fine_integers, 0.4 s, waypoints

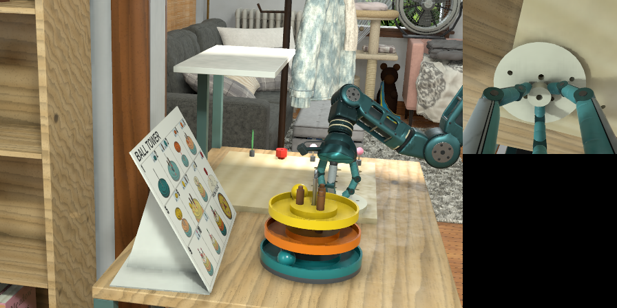R 479 113 44, 0 0 -100, -15 -99 0, 30, tips 0 -24 152, 20 11 152, -21 12 152. Base. Camera 431 1729 585, 18 -95 -27, -98 -20 3
47904,11258,4354,-31298,2420,-6,3033,0,-2370,15197,1984,1145,15165,-2060,1190,15162,0,0,0

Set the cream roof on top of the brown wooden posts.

48094,12121,8060,-31316,2561,18,1533,0,-804,14528,131,30,14158,-136,91,14148,-1,1,1
